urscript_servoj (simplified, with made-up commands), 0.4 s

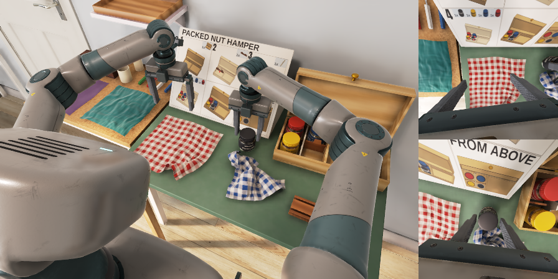R joints 84 16 -83 79 -97 94 -113, 678 -43 854, 0 0 -100, -7 -100 0, 68. L joints 86 35 -75 85 85 -102 49, 683 236 926, 0 0 -100, 0 -100 0, 128. Torso joints 624. Base. Camera 28 -169 1569, 61 26 -75, 33 -94 -5
right: servoj([1.4604, 0.2805, -1.4512, 1.3839, -1.6985, 1.6369, -1.9760])
right: rq_move(120)
left: servoj([1.4988, 0.6196, -1.3142, 1.4892, 1.4911, -1.7779, 0.8543])
left: rq_move(0)
set_torso([0.624])
set_base([0.000, 0.000, 0.0000])

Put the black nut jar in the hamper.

right: servoj([1.4593, 0.2777, -1.4525, 1.3795, -1.6988, 1.6364, -1.9776])
right: rq_move(199)
set_base([0.000, 0.000, 0.0002])
